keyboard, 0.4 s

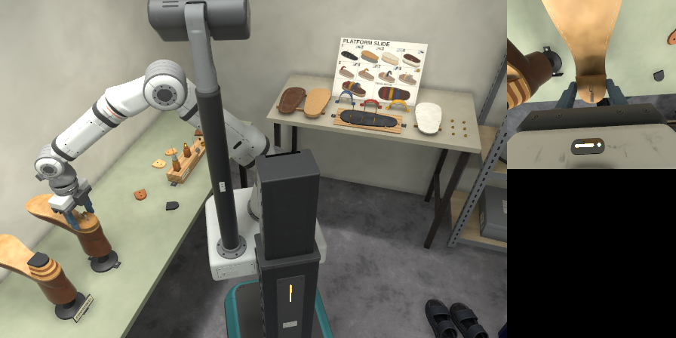R -559 812 741, 0 100 -1, 32 1 95, 56. Base. Camera 1037, -4 66 75, 100 5 0

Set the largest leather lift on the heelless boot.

> f10 x11
